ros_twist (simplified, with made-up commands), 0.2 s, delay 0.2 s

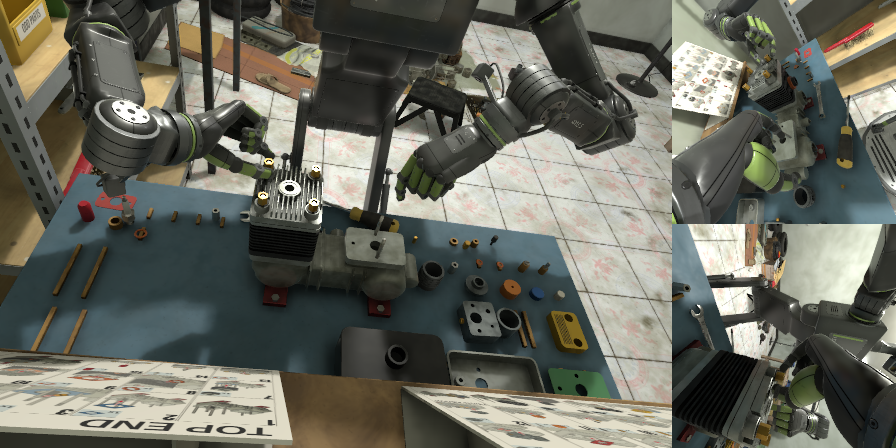R 395 -186 220, -9 84 -54, -100 -7 5, 11, tips 14 28 124, 15 65 125, 6 44 75, -10 40 67, -21 39 60. L 370 73 182, 0 0 -100, -31 95 0, 39, tips 15 -10 124, 15 -84 125, 7 -43 74, -10 -40 66, -21 -39 60. Base. Camera 892 -154 662, -66 13 -74, -1 98 18

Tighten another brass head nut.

right_twist: {linear: {x: 0.000, y: 0.000, z: 0.000}, angular: {x: 0.00, y: 0.00, z: 0.00}}
right_gripper: {position: 0.000}
right_thumb: {thumb_x: -0.003, thumb_y: 0.011, thumb_z: 0.000}
right_index: {index_x: -0.002, index_y: -0.011, index_z: 0.001}
right_middle: {middle_x: 0.000, middle_y: 0.000, middle_z: 0.000}
right_ring: {ring_x: 0.000, ring_y: 0.000, ring_z: 0.000}
right_little: {little_x: 0.000, little_y: 0.000, little_z: 0.000}
left_twist: {linear: {x: 0.000, y: 0.000, z: 0.000}, angular: {x: 0.00, y: 0.00, z: 0.00}}
left_gripper: {position: 0.039}
left_thumb: {thumb_x: 0.000, thumb_y: 0.000, thumb_z: 0.000}
left_index: {index_x: 0.000, index_y: 0.000, index_z: 0.000}
left_middle: {middle_x: 0.000, middle_y: 0.000, middle_z: 0.000}
left_ring: {ring_x: 0.000, ring_y: 0.000, ring_z: 0.000}
left_little: {little_x: 0.000, little_y: 0.000, little_z: 0.000}
cmd_vel: {linear: {x: 0.000, y: 0.000}, angular: {z: 0.00}}
